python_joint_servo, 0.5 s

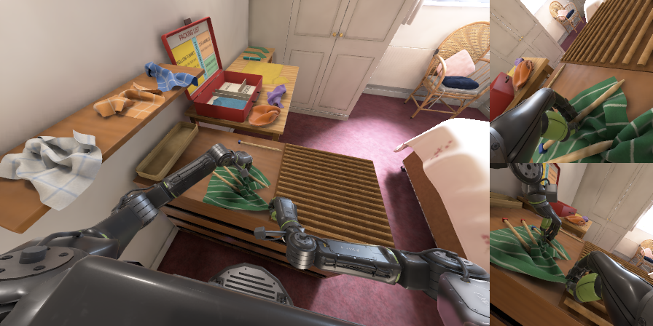R joints 41 36 -95 124 -19 -76 103, 373 -28 727, 29 28 -91, 95 2 31, 0, tips 15 45 122, 21 56 125, 4 56 124, -13 52 122, -28 54 109. L joints 35 27 -45 88 36 -58 7, 546 113 707, 5 1 -100, -84 54 -4, 6, tips 16 -36 125, 21 -58 126, 4 -56 125, -13 -52 121, -28 -52 109. Torso joints 351. Base. Head 12 50. Camera 97 16 1315, 63 13 -77, 21 -98 0
right.servo_j([0.713, 0.630, -1.652, 2.169, -0.330, -1.324, 1.805])
right.gripper.move(0.000)
right.move_thumb(0.015, 0.045, 0.122)
right.move_index(0.021, 0.056, 0.125)
right.move_middle(0.004, 0.056, 0.124)
right.move_ring(-0.013, 0.052, 0.122)
right.move_little(-0.028, 0.054, 0.109)
left.servo_j([0.609, 0.471, -0.788, 1.539, 0.624, -1.008, 0.119])
left.gripper.move(0.006)
left.move_thumb(0.016, -0.036, 0.125)
left.move_index(0.021, -0.058, 0.126)
left.move_middle(0.004, -0.056, 0.125)
left.move_ring(-0.013, -0.052, 0.121)
left.move_little(-0.028, -0.052, 0.109)
torso.move(0.351)
base.move(0.000, 0.000, 0.000)
head.move(0.208, 0.872)

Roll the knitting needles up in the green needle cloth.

right.move_thumb(0.017, 0.055, 0.118)
right.move_index(0.020, 0.048, 0.122)
right.move_middle(0.004, 0.054, 0.123)
left.servo_j([0.637, 0.473, -0.780, 1.545, 0.644, -1.038, 0.115])
left.gripper.move(0.000)
left.move_thumb(0.016, -0.050, 0.120)
left.move_index(0.021, -0.049, 0.123)
left.move_middle(0.005, -0.054, 0.124)
left.move_ring(-0.013, -0.051, 0.121)
head.move(0.206, 0.872)
